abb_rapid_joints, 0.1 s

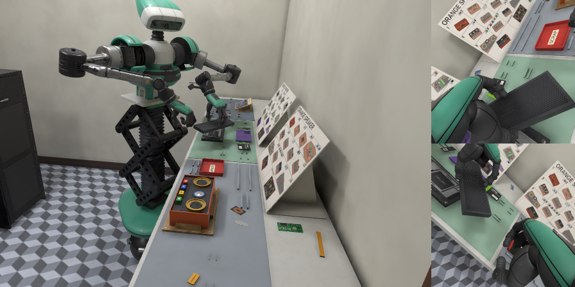R joints 103 84 -112 130 76 -42 10, 406 -214 929, 0 0 -100, 77 64 0, 10, tips 18 29 107, 18 64 108, 6 44 74, -10 41 66, -21 39 60. L joints 73 31 -85 121 34 -89 82, 425 -3 916, 0 0 -100, -100 9 0, 63, tips 15 -6 124, 24 -83 125, 7 -87 125, -10 -43 56, -22 -42 51. Torso joints 276. Base. Camera 1202 -1131 1347, -52 77 -37, 81 58 5
T_ROB_R: MoveAbsJ [103.5,83.8,-112.3,130.1,75.5,-41.9,10.1], vmax, fine, tool0;
T_ROB_R: g_MoveTo 9.6;
T_ROB_R: Set_thumb [17.6,29.4,106.8];
T_ROB_R: Set_index [17.9,64.3,107.5];
T_ROB_R: Set_middle [6.3,43.6,74.2];
T_ROB_R: Set_ring [-9.7,40.6,66.3];
T_ROB_R: Set_little [-21.0,38.7,59.8];
T_ROB_L: MoveAbsJ [73.3,31.3,-84.9,120.8,33.9,-88.8,81.7], vmax, fine, tool0;
T_ROB_L: g_MoveTo 63.3;
T_ROB_L: Set_thumb [14.7,-6.5,124.2];
T_ROB_L: Set_index [23.9,-82.7,125.3];
T_ROB_L: Set_middle [6.7,-86.9,125.3];
T_ROB_L: Set_ring [-10.5,-42.9,56.0];
T_ROB_L: Set_little [-22.0,-41.6,50.6];
Set_torso [275.5];
Set_base [0.0,0.0,0.0];

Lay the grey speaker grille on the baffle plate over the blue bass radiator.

T_ROB_R: g_MoveTo 9.9;
T_ROB_R: Set_thumb [17.6,30.2,106.8];
T_ROB_R: Set_index [17.9,63.4,107.4];
T_ROB_R: Set_middle [6.3,43.9,73.8];
T_ROB_R: Set_ring [-9.8,40.7,65.9];
T_ROB_R: Set_little [-20.7,38.6,59.9];
T_ROB_L: MoveAbsJ [73.7,31.3,-84.4,120.8,34.6,-89.1,81.3], vmax, fine, tool0;
T_ROB_L: g_MoveTo 48.7;
T_ROB_L: Set_thumb [14.5,-20.8,123.4];
T_ROB_L: Set_index [22.7,-77.4,124.7];
T_ROB_L: Set_middle [6.5,-76.5,123.4];
T_ROB_L: Set_ring [-10.7,-43.1,55.9];
T_ROB_L: Set_little [-21.7,-41.6,50.6];
